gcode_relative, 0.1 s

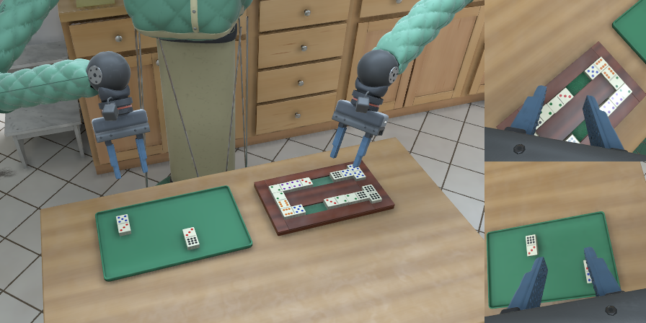R 723 -15 1056, 48 22 -85, 41 -91 0, 47. L 609 456 1026, 43 -25 -87, -52 -86 -1, 47. Camera 1547 277 1809, -76 -5 -65, -7 100 1

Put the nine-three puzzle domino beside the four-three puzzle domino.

T1 G91 G1 X-1.0 Y17.4 Z-15.5 A0.0 B-0.2 C-0.6 S46.7
T2 G91 G1 X8.5 Y11.7 Z10.8 A-0.3 B-0.4 C4.8 S46.7
